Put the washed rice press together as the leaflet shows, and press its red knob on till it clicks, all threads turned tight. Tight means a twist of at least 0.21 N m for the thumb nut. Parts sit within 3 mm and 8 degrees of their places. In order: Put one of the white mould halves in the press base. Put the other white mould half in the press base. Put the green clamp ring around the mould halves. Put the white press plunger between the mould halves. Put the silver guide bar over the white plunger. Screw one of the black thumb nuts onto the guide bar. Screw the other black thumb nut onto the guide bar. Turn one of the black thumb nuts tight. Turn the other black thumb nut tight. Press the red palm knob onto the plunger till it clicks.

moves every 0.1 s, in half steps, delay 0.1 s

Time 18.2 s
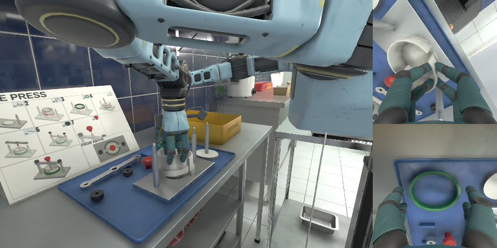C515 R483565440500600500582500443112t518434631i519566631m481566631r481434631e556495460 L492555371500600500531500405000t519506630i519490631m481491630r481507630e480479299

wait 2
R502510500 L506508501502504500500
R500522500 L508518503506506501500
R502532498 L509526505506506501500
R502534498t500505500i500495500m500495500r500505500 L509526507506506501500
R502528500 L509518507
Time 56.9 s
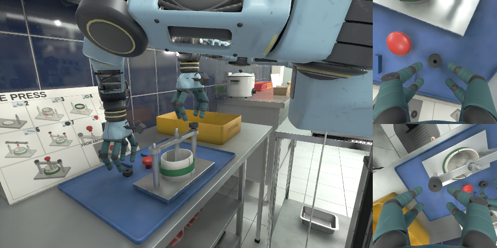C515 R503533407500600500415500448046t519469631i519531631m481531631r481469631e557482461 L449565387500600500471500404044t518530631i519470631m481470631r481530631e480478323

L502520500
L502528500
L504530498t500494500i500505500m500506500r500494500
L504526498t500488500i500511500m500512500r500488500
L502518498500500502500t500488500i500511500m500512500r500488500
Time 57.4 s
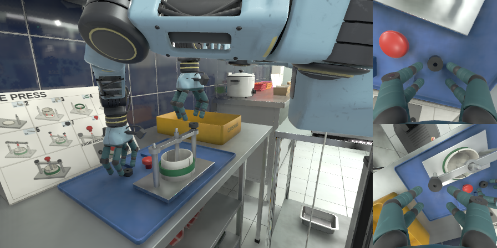C515 R503533407500600500415500448046t519469631i519531631m481531631r481469631e557482461 L449569387501600500471500404039t518527631i519472631m481472631r481528631e480481324

L502512500t500496500m500507500r500493500
Lt500493497i500513496m500512496r500488496
Lt500481491i500531485m500528485r500472485
Lt500470483i500543472m500539472r500461472
Li500543472m500531477r500469477
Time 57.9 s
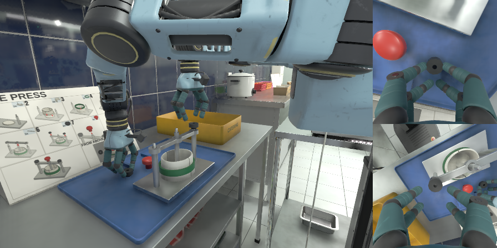C515 R503533407500600500415500448046t519469631i519531631m481531631r481469631e557482461 L449571387500600500471500404024t518520630i519479630m481494625r481505625e480482325

Lt500469484i500545470m500527480r500473480
L502498498
L502494498
L504482498
L509462495
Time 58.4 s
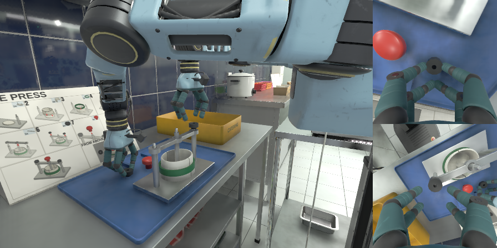C515 R503533407500600500415500448046t519469631i519531631m481531631r481469631e557482461 L449571387500600500471500404023t518519629i519479630m481495625r481505625e480482325

L524436483500502500500
L540412470
L557396456
L568388449500502500500
L573386444
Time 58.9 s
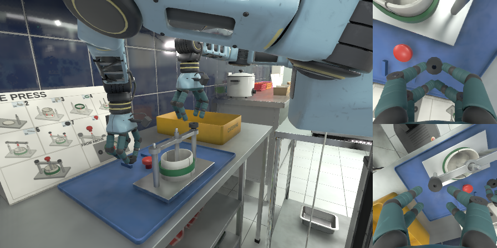C515 R503533407501600500415500448046t519469631i519531631m481531631r481469631e557482461 L455556382499600501470500405023t518519629i519479630m481495625r481505625e480473317

L575388442498502498500
L577398440
L577418440498504498500
L566452449e522478444
L550486463
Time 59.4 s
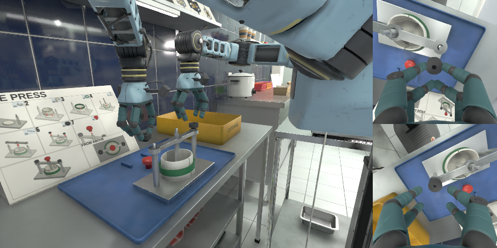C515 R503533407501600500415500448046t519469631i519531631m481531631r481469631e557482461 L470536370499600501468501405023t518519629i519479630m481495625r481505625e485461298

L530502479t500471485i500546469r500473480
hold
hold
L504500498498500498500
hold
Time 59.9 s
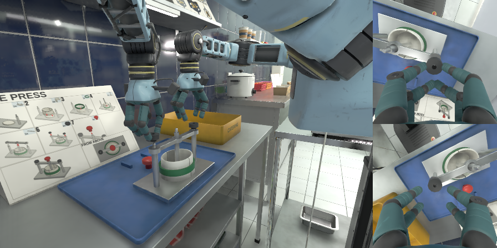C515 R503533407501600500415500448046t519469631i519531631m481531631r481469631e557482461 L474536366499600500468500405023t518519629i519479630m481495625r481505625e487460293

hold
L502500498500500498500
L502504498504500496500
L502506496507500495500
L502508496
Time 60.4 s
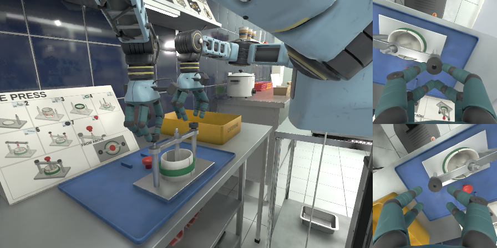C515 R503533407500600500415500448046t519469631i519531631m481531631r481469631e557482461 L475536366501600501467502405023t518519629i519479630m481495625r481505625e487461293

L502510498
L502510500
L502510500
L504510500
L504508500
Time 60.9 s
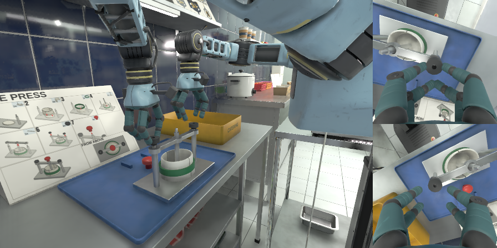C515 R503533407500600500415500448046t519469631i519531631m481531631r481469631e557482461 L475538366503600503468504405023t518519629i519479630m481495625r481505625e486462292

hold
L502502498
hold
hold
R502508500 L505502507500548502500t501473488i499544471m500525483r500475482
R500518498500500502500 L509502513500596502500t501474489i499542473m500523484r500477484
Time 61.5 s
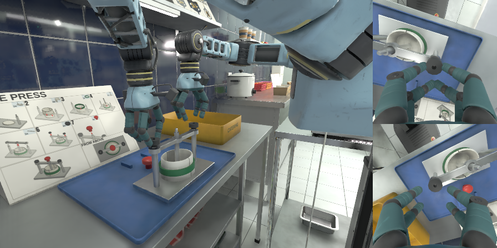C515 R503533407500600500415500448046t519469631i519531631m481531631r481469631e557482461 L475539366503600503467504406023t518519629i519479630m481495625r481505625e486463292

R500526498 L514502516500634502500t501475490i499541475m500522486r500478486e490510521
R502528500t500506500i500494500m500494500r500506500 L518504516502650500500t500476490i499540476m500521487r500479487e490510521
R502524500t500512500i500488500m500488500r500512500 L523504513502654500500t500477491i499538478m500519488r500481488
R502518498t500512500i500488500m500488500r500512500 L525504507500656500500t500479492i499537480m500518489r500482489
R502512498t500504499i500493498m500494499r500506499 L526504501500656500500i499535481m500517490r500483490
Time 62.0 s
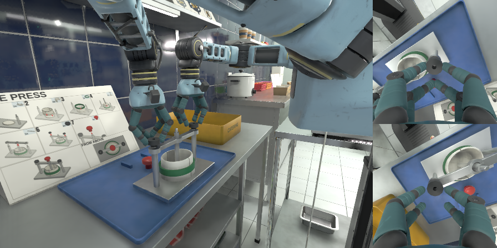C515 R503538407500600500414500448031t519477631i519524632m481524631r481476631e557484461 L477539369504600500405504470024t519519630i519479630m481495625r481505626e484464295

Rt500513495i500478492m500480493r500520493 L527504497500656500500t500480493i499535482m500516491r500484491
Rt500524489i500463480m500467482r500533482 L525504491500656500500i499534482m500515491e498508500
Rt500529485i500457473m500463476r500537476 L524504487500654500500t500481493i499533483m500515492r500485492
Rt500526487i500459475m500478485r500522485 L520504482500656498500m500514492r500486492
Rt500527488i500459476m500479487r500521487 L516504480500656498500t500482493i500532484
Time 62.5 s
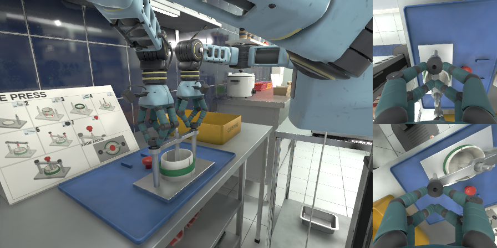C515 R503539407500600500414499448024t518481630i519521631m481505625r481495625e557485461 L483539368501600496437503578024t519519630i519479630m481495626r481505626e484467295

R502498496t500525489i500460478m500480488r500520488 L511504475500656498500t500482494i500531485m500513493r500487493
R502498496500506500500i500461479m500481489r500519489 L507504475500654498500e503514474
R510498499500548500500t500524490i500462480m500482489r500518489 L501504474500654500500e505512472
R518498502500594500500t500523490i500463481m500483490r500517490 L497504475500656500500t500483494i500530485m500512493r500488493e507510475
R524498501500632500500t501522491i500465482m500484491r500516491 L491504477500656500500i500530486m500512494
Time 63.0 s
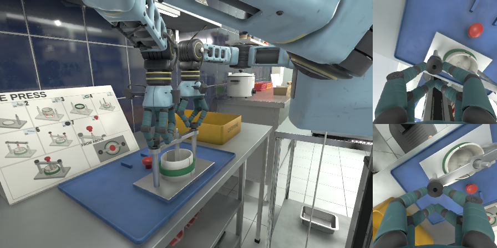C515 R503539407499600500408499460025t518480630i519521631m481505625r481495625e557485461 L484539364498600497529503596024t519519630i519479630m481494626r481505626e484469291

R527498497500650500500i500465483m500485491r500515491 L486504478498656500500r500489494
R525498493500656500500t501521492i500466484m500486492r500514492 L484504484498656500500
R524498487498656500500 L479504488498656500500e504514482
R520500482498656500500i500467484 L479504494498656500500e501512488
R517500478498656500500t500521492m500487493r500513493 L478504498498656500500t500484495i500529486m500511494e501508494
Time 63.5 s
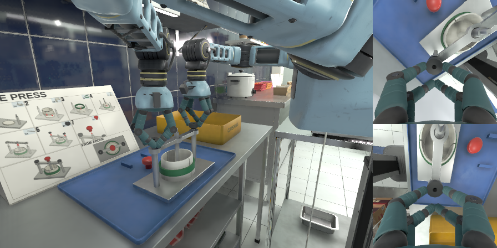C515 R508539407499600501419499558025t518480630i519521631m481505626r481495626e559484463 L480539360496600500598504518024t519519630i519478630m481494626r481505626e485472285

R511500475500658500500i500468485 L477504504500654500500e498510500
R507498475500658500500 L479504508500654500500e496510504
R501500474500658500500t501520493i500469486m500488494r500512494 L483504512500656500500e492510513
R495500475500658500500 L486504517500648500500t500488497i500522491m500508496r500492496e492506515
R491500477500658500500e484490482 L491502513500610502500t500496499i500508498m500503499r500497499
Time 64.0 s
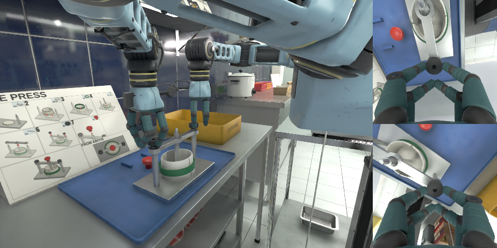C515 R510539402500600501515499599025t518480630i519521631m481505626r481494626e558483462 L476539361499600503563503422025t519519630i519478630m481494626r481505626e485474284

R486500480500658500500t500519493i499470486m500489494r500511494e484486480 L497502508500566502500t500501500i500499500m500499500r500501500
R481500486500658500500i499471487m500490494r500510494 Lt500503500i500497500m500497500r500503500
R479500490500656500500t500518494i499472488m500491495r500509495 Lt500505500i500496500m500495500r500505500
R476500495500658500500 Lt500511500i500491500m500484503r500516503
R476500499500658502500t501517494m500492496 Lt500507501i500491500m500482504r500518504
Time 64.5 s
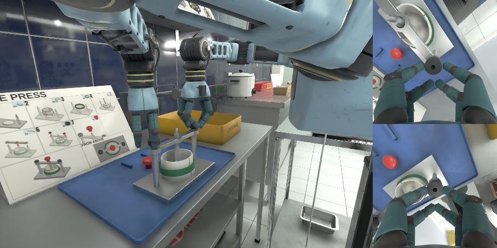C515 R507539398501600500595499532025t518480631i519521631m481506626r481494626e554481458 L475540363500600504528504404034t519523630i519473631m481490627r481510627e485475286

R477500506502658502500i499473489r500508496 Li500496500m500484503r500516503
R479500512500658500500 Li500502500m500490502r500510502
R482500516500656500500t500516494i499474489m500493496r500507496
R486500521500656500500i499474489 Lm500497501r500503501
R491500523500658500500
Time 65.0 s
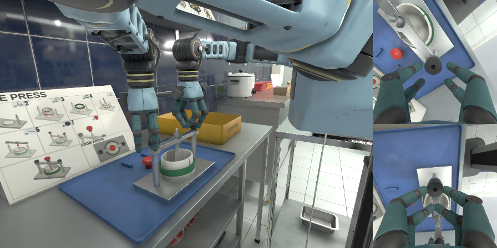C515 R502539399501600500571499430025t519480631i519521631m481506626r481494626e553480456 L475540363500600504528504404043t519529631i519470631m481472631r481528631e485475286

R497500526500658500500i499474489
R503500527500658500500 Lr500501500
R507500525500650500500t500513496i499479492m500494497r500506497
R508498517500610500500t500504499i500493498m500498499r500502499
R507498509500566500500t500499500i500501500m500501500r500499500
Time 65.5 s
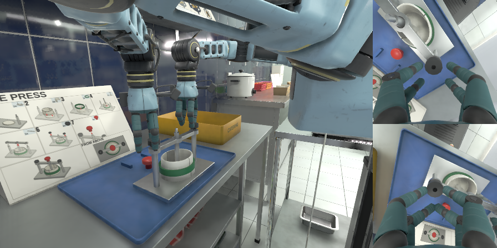C515 R501539404500600499465499406026t518479631i519521631m481506626r481494626e555478458 L475540363500600504528504404042t519529631i519470631m481471631r481529631e485475285

Rt500497500i500503500m500503500r500497500
R504498500t500495500i500505500m500505501r500495501 L502498500
Rt501491500i500510500m500516503r500484503
Rt501491500i500506500m500518504r500482504
Rt500497500i500503500m500516503r500484503
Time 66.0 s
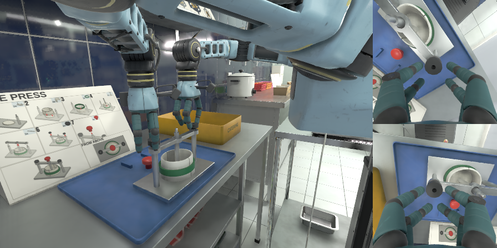C515 R501539405500600499454499411041t518471631i519529631m481516628r481484628e556477459 L475540363500600504528504404042t519529631i519470631m481471631r481529631e485475285

Rm500510502r500490502
R502500496500474500500t500502500 L504500496500474500500
R499500490500426500500m500503501r500497501 L509498491498428500500
R500500482500382500500 L513498487496384498500e502492498
R502500478500356502500 L518496486496358498500e502490498
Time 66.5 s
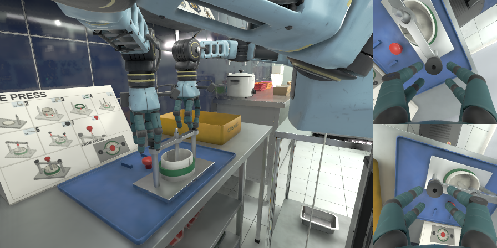C515 R501539404500600499475499403044t519470631i519530631m481529631r481471631e555478458 L475540362499600503548503412042t519529631i519470631m481471631r481529631e485475285

R507502477500348502500 L521496488496348498500e502488500
R513502477500344502500 L525498493496344498500e500494502
R516502480500344502500 L527498497498344496500e502490504
R522500484500342500500 L526498501498344498500
R525500489500342500500 L525498507500344498500
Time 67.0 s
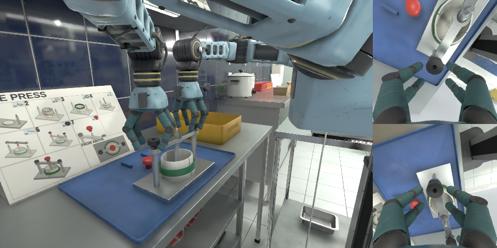C515 R502539399500600499580499440044t519470631i519530631m481529631r481471631e553480456 L480539360500600500599500511042t519529631i519470631m481471631r481529631e485472285

R527500493500342500500 L525498511500344500500
R526500499500344502500 L522498517500344500500e496486518
R526498505500344502500 L518498520500344500500e496482522
R525498511500344500500 L514500522500344500500e495482526
R525500515500342500500 L509500523500344500500e495484528
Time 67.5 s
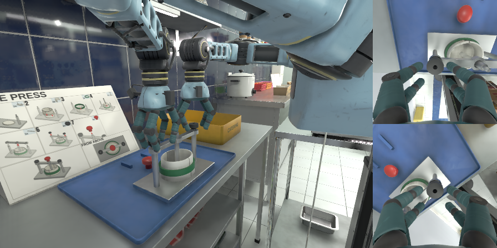C515 R507539398500600500594500535044t519470631i519530631m481529631r481471631e554481458 L483539363500600500545500589042t519529631i519470631m481471631r481529631e485470287

R520500518500342500500 L503500525500344500500e495484530
R516500522500342500500 L497498524500344500500e495486528
R509498523500344500500 L493498523500344500500e497484528
R505498525500344500500 L488498521500344500500e497484526
R499500524500344500500 L484498516500344500500e500484522
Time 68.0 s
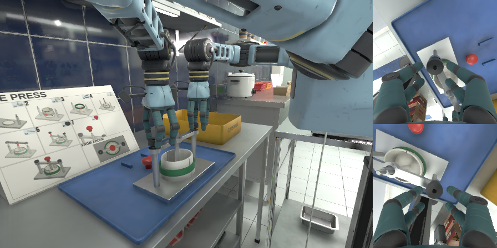C515 R510539402500600500510500600044t519470631i519530631m481529631r481471631e557483462 L483539367500600500441500580042t519529631i519470631m481471631r481529631e484467292

R495500524500342500500 L481498512500344500500e500486518
R490500521500342500500 L479498506500344500500e500488514
R484498516500342500500 L478500500500344500500e503486510
R481500512500344500500 L478498496500344502500
R479500508500344500500 L479498492500344500500
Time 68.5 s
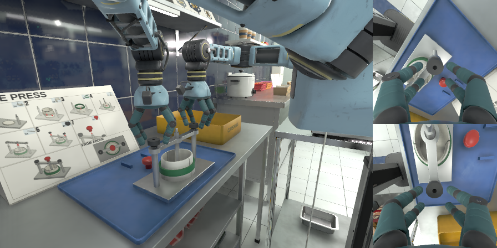C515 R508539407500600500415500553044t519470631i519530631m481529631r481471631e559484463 L478539369500600500401500483042t519529631i519470631m481471631r481529631e484464295

R477500504500344500500 L483498486500346500500
R478498498500342502500 L486498482500346500500
R483498494500364502500t500512500i500488500m500488500r500512500 L490500481500366500500t500489500i500512500m500511500r500488500
R489498495500404502500 L496500485500406500500e506490497
R494500495500446500500t500503499i500494499m500494499r500506499 L499498492500446500500t500498500i500502500m500503500r500498500
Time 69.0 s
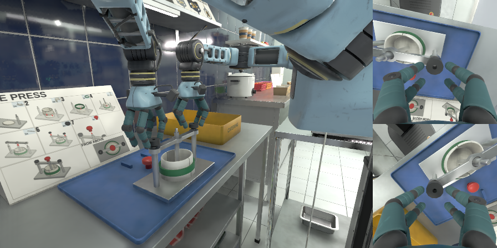C515 R503539407500600500412500453033t519476631i519525631m481524631r481476631e557485461 L475539366500600500465500406032t519524632i519475631m481475631r481525631e486462294

Rt500512495i500480492m500481492r500519492 Lt499491496i500515495m500515495r500486495
Rt500522490i500467483m500470484r500530484 Lt500479490i500532485m500530485r500471485
Rt500529486i500459475m500463476r500537476 Lt500471485i500542475m500540475r500460475
Rt500529485i500458473m500474481r500526481 Lm500528481r500472481
Rt500530485i500458473m500475482r500525482 Lt500473487i500540477m500522486r500478486
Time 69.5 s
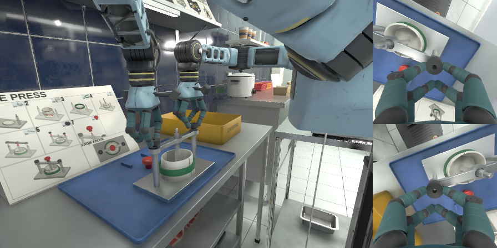C515 R502539406500600500421500439025t519479630i519520630m481505625r481495625e556486461 L474539365500600500480500402024t519519630i519479631m481495625r481505625e486461293

R504498500500508500500t500529486i500459474m500476483r500524483 L504498502500508500500t499475489i500538479m500520488r500480488
R510498503500550500500m500476484r500524484e507490507 L505498509500550500500t499476490i500537480m500519489r500481489
R517498506500598500500 L510498515498598500500i500536481m500518489r500482490
R523498507500634500500 L514498518498634502500t500477491i500535483m500517490r500483491
R526498503500650500500t500527487i500460476m500477484r500523484 L520498518500650500500t500478491i500533484m500516491r500484491
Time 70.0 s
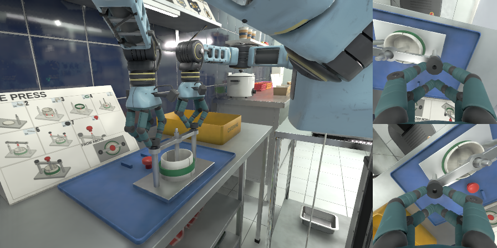C515 R504539407500600500406500467024t519480629i519520630m481505625r481495625e557485461 L475539367500600500450500413024t518520630i519479631m481495626r481506626e486462294

R527498497500656500500 L523498515500656500500t500479492i500532485m500515492r500485492e491510509
R527498493500658500500t500526488i500461477m500478485r500522485 L525498509500658500500i500530486m500514492r500486492e493510507
R524498487500660500500 L528498505500658500500t500480493m500513493r500487493e494512501
R520498482500660500500 L528498499500658500500t500481493i500529487m500512493r500488494e496512496
R516498480500660500500t500526489i500462478m500479486r500521486 L527498493500658500500i500527488m500511494r500489494e497514490
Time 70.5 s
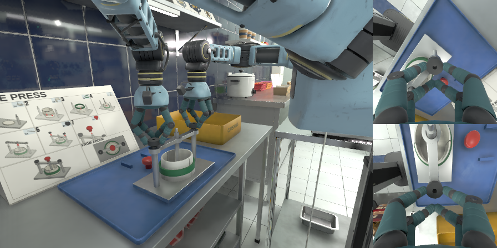C515 R509539406500600500428499569025t519480629i519520630m481505625r481495625e559484463 L479539369500600500400500505025t518520631i519479631m481495626r481506626e484464296

R511498477500660500500 L525498489500658500500t500482494m500510495r500490495e499512488
R505498474500660500500 L522498482500658500500i499525489m500509495r500491495e500516482
R499498476500658500500i500463479m500479487r500521487 L518498480500656500500t500483494i499525490r500491496e501518476
R494498477500658500500t500525489 L513500477500658500500i499524490m500508496r500492496e502516478
R488498479500658502500 L507500475500658500500t500484495i499523491m500507497r500493497
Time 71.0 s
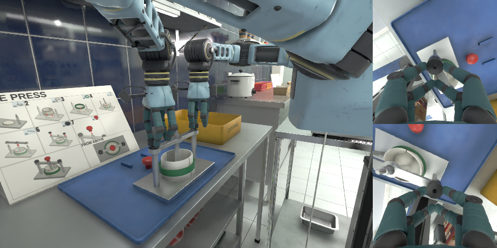C515 R510539401501600500531499595025t519480630i519520630m481505625r481495625e557482461 L483539367500600500460500592025t518520631i519479631m481495626r481506626e484467292

R484498482500660502500 L501498474500658500500t500485495i499522492m500506497r500494497
R481498486500660502500i500464480m500480487r500520487 L497498475500658500500i499522492
R479498492500660500500 L491500477500658500500i499521492m500505497r500495497e504514480
R478498498500658500500 L486500480500658500500t500486495i499520492e504510482
R477498504500658500500t500524490i500464481m500481488r500519488 L484500484500658500500i499520493r500495498e503506488
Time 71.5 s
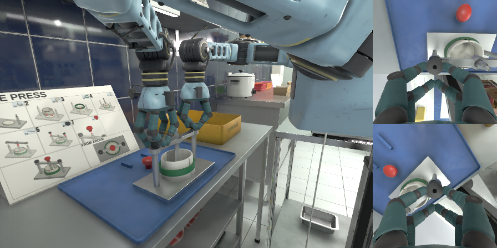C515 R506540398501600500599499513025t519480630i519520630m481505626r481495626e554481458 L483540362501600500565499576025t518520631i519479631m481494627r481506626e485471287

R479498510500658500500 L481498490500658502500i499521492
R480498514500660500500 L478498496500658502500t500485495i499522491m500506497r500494497
R484498518502660500500 L478498500500658502500i499522491
R490498521502658500500t500523491i500464481m500482489r500518489 L477500506500658500500i498522491
R495498524502658500500t500522491i500465481 L481500512500658500500i498522491e492504515
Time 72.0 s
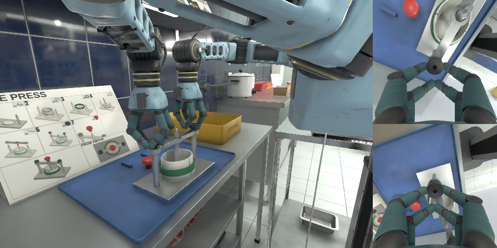C515 R501540400501600500555499416025t518480630i519521631m481505626r481495626e553480456 L478540360500600500597500475025t518520631i519479631m481494626r481506626e485473285

R499498526500658500500m500483489r500517489 L484500516500658500500i498522491e492500521
R505498525500652500500t500517494i500473488m500487493r500513493 L488498519500650502500t500489496i499517494m500504498r500496498e492498521
R506498519500612500500t500506498i500490497m500495498r500505498 L492498515500610502500t500496499i500506498m500502499r500499499
R505496511502566500500t500499500i500501500m500501500r500499500 L497496510500564502500t500501500i500499500m500499500r500501500
R504496504t500497500i500503500m500503500r500497500 L500496504500528500500t500503500i500497500m500497500r500503500
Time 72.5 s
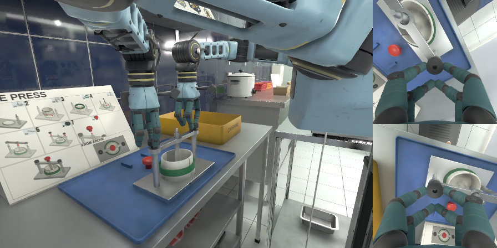C515 R501540405500600499460500408026t518479630i519521631m481506626r481494626e555478458 L475540363500600500533500406027t518521631i519478631m481494626r481507626e484474288

Rt500495500i500505500m500505500r500495500 Lt500505500i500495500m500495501r500505501
Rt500490501i500509500m500516503r500484503 L502498500t500510500i500490500m500483503r500516503
Rt500493501i500506500m500518504r500482504 Lt500507500i500493500m500482504r500517504
Rt500497500i500503500m500516503r500484503 Lt500503500i500497500m500484503r500515503
Rt501501500m500510502r500490502 Lm500490502r500509502
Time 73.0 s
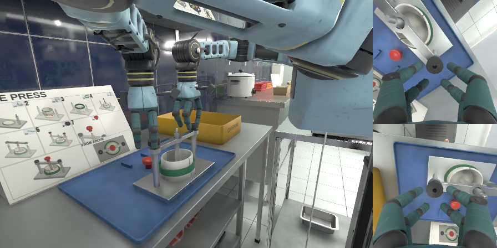C515 R501539405500600500454500411044t518470631i519529631m481521629r481479629e555478458 L474539363500600500525500403045t518531631i519470631m481478630r481522630e484474288

R502500496500472502500m500506501 L506500497500474500500i500501500r500506501
R499500488498426502500r500497501 L509500489500426500500
R500500482498382500500 L514500483500382500500
R503500476500356500500 L518498482500356500500m500499500e508494485
R507500477500346500500r500499500 L522498486500348500500e507490489
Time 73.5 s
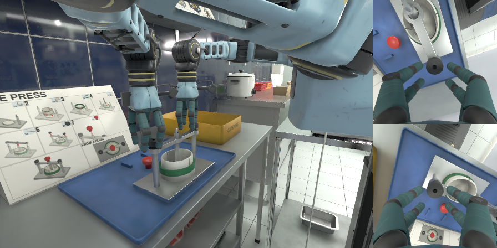C515 R501539403500600500494500400043t519471631i519529631m481529631r481471631e555479458 L476540362500600500563500422043t518530631i519470631m481471631r481529631e484474287

R513500477500344502500 L523498491500344500500e505492492
R518500480500344500500 L527498495500344500500e504492496
R522498484500344500500 L526500501500344500500e502492502
R523498489500342500500 L528500505500344500500e499492508
R525498493500342500500 L525498511500344500500e498486514
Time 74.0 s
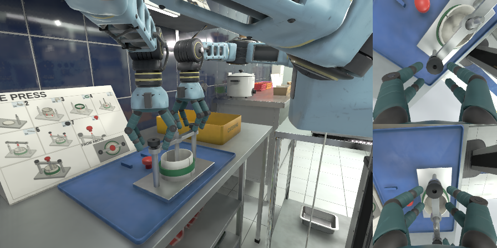C515 R504539398501600500592500460043t519471631i519529631m481529631r481471631e553481456 L481540360500600500595500531043t518530631i519470631m481471631r481529631e485472285

R526500499500342500500 L523498515500344500500
R528500505500344500500 L518498520500344500500
R527500511498344500500 L516498522500344500500
R525500515500344500500 L509500525500342500500e493484529
R520500518500342500500 L505500525500342500500e495482530
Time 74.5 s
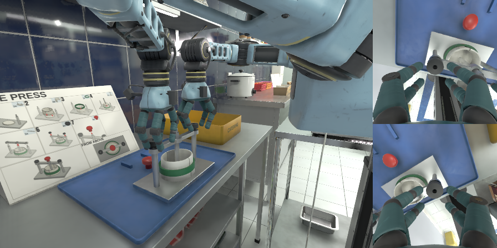C515 R508539399500600500583500555043t519471631i519529631m481529631r481471631e555482458 L484539363500600500526500597043t518530631i519470631m481471631r481529631e485470288

R516498522500342500500 L497498524500344500500e496478532
R509498523500342500500 L494498521500344500500
R505498525500342500500 L488498521500344500500
R499500524500342500500 L484500516500344500500
R493500523500344500500e509502509 L481498512500344500500e500486518
